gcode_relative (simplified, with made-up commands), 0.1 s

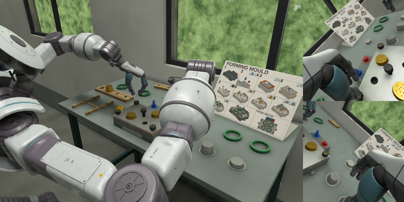R 698 -427 1036, 1 0 -100, 87 50 1, 58, tips 21 19 153, 34 97 155, 9 97 155. L 684 -21 1011, 0 -1 -100, -88 48 0, 16, tips 21 -39 153, 33 -76 155, 9 -76 154. Base. Camera 37 -964 1511, 56 70 -44, 78 -63 -3

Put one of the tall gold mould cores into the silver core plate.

T1 G91 G1 X0.0 Y0.0 Z0.0 A0.0 B0.0 C0.0 S58.4
T2 G91 G1 X-4.9 Y8.0 Z-1.8 A0.0 B-0.7 C-1.0 S21.5
T2 M100 (thumb) 0.2 3.7 -0.2
T2 M100 (index) 0.1 -3.7 -0.5
T2 M100 (middle) 0.0 -3.8 -0.1
